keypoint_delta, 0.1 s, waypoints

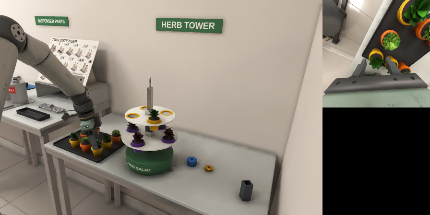R -268 493 856, 20 98 3, -13 0 99, 58. Base. Camera 560, 1 35 94, 100 -2 0

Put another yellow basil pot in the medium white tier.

R501515500500500500500500500 B500500500
